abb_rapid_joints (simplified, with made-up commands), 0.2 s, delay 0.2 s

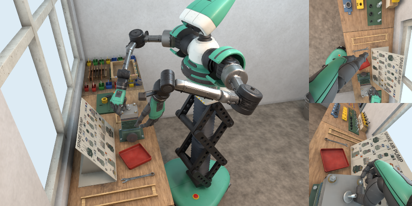R joints 91 45 -106 104 74 -39 19, 487 -63 191, -1 0 -100, 68 73 -1, 11, tips 17 29 106, 17 65 108, 6 43 74, -10 40 65, -22 39 59. L joints 95 71 -71 90 -69 91 -49, 501 302 451, 32 -85 -41, 8 -41 91, 10, tips 69 -88 87, 29 -109 120, 5 -116 127, -18 -110 121, -41 -93 104. Torso joints 381. Base. Camera 769 1110 1057, -32 -77 -56, -91 40 -4
T_ROB_R: MoveAbsJ [90.7,44.7,-105.6,103.7,74.4,-39.4,19.2], v10, fine, tool0;
T_ROB_R: g_MoveTo 10.5;
T_ROB_R: Set_thumb [17.1,28.6,106.3];
T_ROB_R: Set_index [17.5,65.2,107.6];
T_ROB_R: Set_middle [6.0,43.0,74.0];
T_ROB_R: Set_ring [-9.6,40.4,64.5];
T_ROB_R: Set_little [-21.6,39.3,59.0];
T_ROB_L: MoveAbsJ [94.6,71.3,-71.3,89.6,-69.0,90.9,-49.0], v10, fine, tool0;
T_ROB_L: g_MoveTo 10.0;
T_ROB_L: Set_thumb [68.9,-87.8,86.9];
T_ROB_L: Set_index [28.9,-109.4,120.0];
T_ROB_L: Set_middle [5.4,-116.3,127.2];
T_ROB_L: Set_ring [-18.3,-109.6,121.4];
T_ROB_L: Set_little [-41.5,-93.0,104.4];
Set_torso [380.6];
Set_base [0.0,0.0,0.0];

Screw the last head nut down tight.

T_ROB_R: MoveAbsJ [85.3,42.2,-98.3,92.1,105.6,-45.5,-34.0], v300, fine, tool0;
T_ROB_R: Set_thumb [16.4,28.2,105.8];
T_ROB_R: Set_index [17.4,64.7,107.5];
T_ROB_R: Set_middle [6.0,43.1,74.6];
T_ROB_R: Set_ring [-9.6,40.4,65.3];
T_ROB_R: Set_little [-21.5,39.3,59.4];
T_ROB_L: MoveAbsJ [94.6,71.3,-71.3,89.6,-69.0,90.9,-49.1], v10, fine, tool0;
T_ROB_L: g_MoveTo 9.7;
T_ROB_L: Set_thumb [68.3,-87.2,86.9];
T_ROB_L: Set_index [28.8,-109.6,120.0];
T_ROB_L: Set_middle [5.4,-116.5,127.2];
T_ROB_L: Set_ring [-18.3,-109.8,121.3];
T_ROB_L: Set_little [-41.3,-92.6,104.5];
